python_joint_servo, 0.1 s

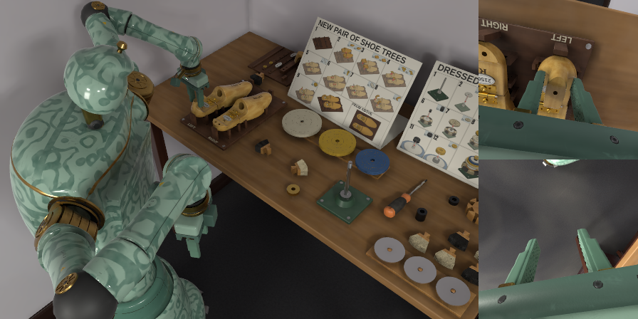R joints 143 49 -107 130 -89 104 -133, 338 -185 1120, -1 0 -100, 7 100 0, 53. L joints 70 133 -84 135 115 -78 75, 176 509 950, 1 1 -100, -77 64 0, 36. Torso joints 301. Base. Camera 556 -782 1982, -13 70 -71, 99 13 -6
right.servo_j([2.498, 0.853, -1.871, 2.262, -1.559, 1.818, -2.327])
right.gripper.move(0.053)
left.servo_j([1.230, 2.316, -1.459, 2.358, 2.001, -1.356, 1.317])
left.gripper.move(0.036)
torso.move(0.301)
base.move(0.000, 0.000, 0.000)

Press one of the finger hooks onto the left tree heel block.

left.servo_j([1.228, 2.315, -1.458, 2.358, 2.000, -1.357, 1.319])
left.gripper.move(0.042)
